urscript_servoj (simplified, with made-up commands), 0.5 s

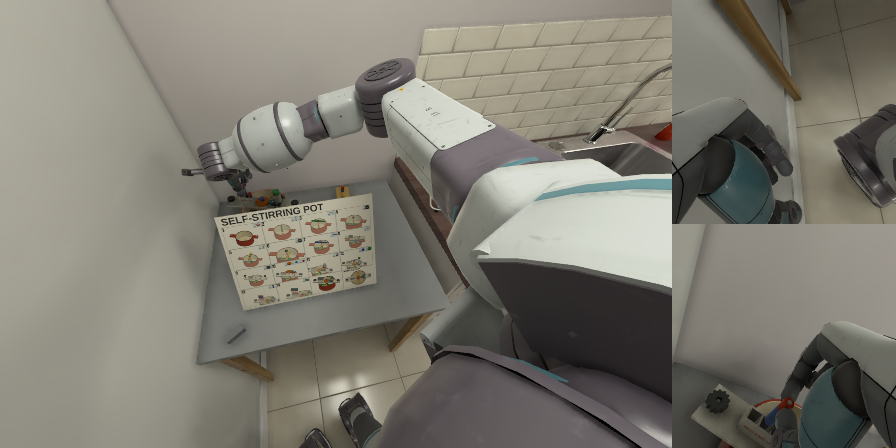R joints 94 30 -108 87 44 -76 107, 813 -151 953, 7 -3 -100, 81 -58 8, 0, tips 24 43 133, 27 71 135, 8 56 78. L joints -38 18 -9 113 2 -55 19, 77 221 560, -45 -1 -89, -89 0 45, 30, tips 21 -33 153, 30 -83 154, 6 -83 155. Torso joints 559. Base. Head -36 51. Camera 102 -45 1534, 51 -37 -78, -59 -81 0
right: servoj([1.6448, 0.5264, -1.8908, 1.5113, 0.7637, -1.3222, 1.8673])
right: rq_move(255)
right: set_thumb([0.024, 0.043, 0.133])
right: set_index([0.027, 0.071, 0.135])
right: set_middle([0.008, 0.056, 0.078])
left: servoj([-0.6547, 0.3095, -0.1620, 1.9799, 0.0400, -0.9562, 0.3310])
left: rq_move(192)
left: set_thumb([0.021, -0.033, 0.153])
left: set_index([0.030, -0.083, 0.154])
left: set_middle([0.006, -0.083, 0.155])
set_torso([0.559])
set_base([0.000, 0.000, 0.0000])
set_head([-0.6285, 0.8909])

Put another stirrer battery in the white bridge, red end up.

right: servoj([1.6247, 0.5207, -1.9004, 1.5126, 0.7112, -1.3230, 1.9043])
right: set_thumb([0.025, 0.049, 0.130])
right: set_index([0.028, 0.065, 0.133])
right: set_middle([0.008, 0.055, 0.079])
left: rq_move(191)
left: set_index([0.030, -0.084, 0.155])
set_base([0.000, 0.000, 0.0002])
